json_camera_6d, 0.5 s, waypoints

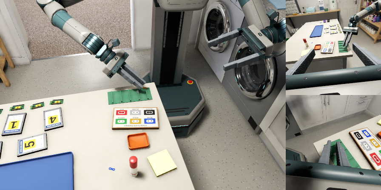R -8 -47 1002, 75 62 21, -41 69 -59, 17. L 278 -148 845, -94 34 8, -21 -73 65, 128. Camera 736, 1 -69 -72
{"right": {"position": [-0.008, -0.047, 1.002], "rotation": [0.519, -0.358, -0.776, -0.408, 0.694, -0.593], "gripper": 0.017}, "left": {"position": [0.278, -0.148, 0.845], "rotation": [-0.282, -0.588, -0.758, -0.208, -0.733, 0.647], "gripper": 0.128}}

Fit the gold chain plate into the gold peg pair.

{"right": {"position": [0.002, -0.050, 1.025], "rotation": [0.446, -0.343, -0.827, -0.485, 0.683, -0.546], "gripper": 0.017}, "left": {"position": [0.278, -0.147, 0.845], "rotation": [-0.283, -0.588, -0.758, -0.209, -0.733, 0.647], "gripper": 0.128}}
